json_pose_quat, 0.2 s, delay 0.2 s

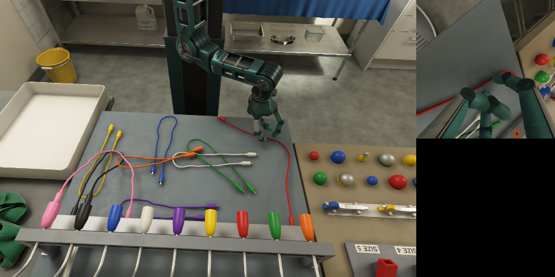R 249 278 880, 33 32 -89, 83 36 43, 35, tips 0 30 106, 20 12 152, -21 12 152. Base. Camera 780 68 1526, -61 0 -79, -3 100 3
{"arm": {"position": [0.249, 0.278, 0.880], "rotation": [0.056, 0.518, 0.822, 0.228], "gripper": 0.035, "thumb": [0.000, 0.030, 0.106], "index": [0.020, 0.012, 0.152], "middle": [-0.021, 0.012, 0.152]}, "base": [0.000, 0.000, 0.000]}

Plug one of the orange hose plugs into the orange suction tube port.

{"arm": {"position": [0.256, 0.250, 0.912], "rotation": [0.065, 0.449, 0.853, 0.257], "thumb": [0.000, 0.030, 0.107]}}
